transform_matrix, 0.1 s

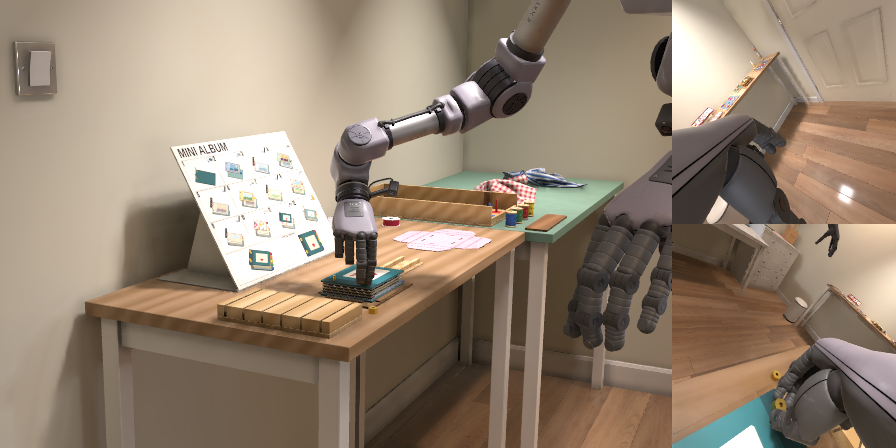R 340 -423 49, 1 4 -100, 41 91 4, 8, tips 15 34 123, 21 58 125, 5 56 124, -11 40 61, -27 38 55. L 593 425 239, 0 0 -100, -100 0 0, 96, tips 15 12 123, 26 -105 124, 5 -106 125, -16 -106 122, -40 -102 103. Base. Camera 1124 891 439, -47 -86 -19, -88 48 1
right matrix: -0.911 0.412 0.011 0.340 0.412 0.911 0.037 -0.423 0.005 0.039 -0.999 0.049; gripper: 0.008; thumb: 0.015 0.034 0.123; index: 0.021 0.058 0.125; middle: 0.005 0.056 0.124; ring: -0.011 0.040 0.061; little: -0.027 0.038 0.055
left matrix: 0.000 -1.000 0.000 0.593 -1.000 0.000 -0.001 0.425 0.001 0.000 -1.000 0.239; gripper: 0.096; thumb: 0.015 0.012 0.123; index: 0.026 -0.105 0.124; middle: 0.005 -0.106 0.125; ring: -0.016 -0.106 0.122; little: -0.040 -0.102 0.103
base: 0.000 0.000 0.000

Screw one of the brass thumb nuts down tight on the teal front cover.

right matrix: -0.608 0.793 0.039 0.339 0.794 0.607 0.028 -0.421 -0.002 0.048 -0.999 0.049; gripper: 0.000; thumb: 0.016 0.040 0.122; index: 0.021 0.053 0.123; middle: 0.005 0.054 0.123; ring: -0.011 0.041 0.059; little: -0.027 0.038 0.054
left matrix: 0.000 -1.000 0.000 0.593 -1.000 0.000 0.000 0.425 0.000 0.000 -1.000 0.239
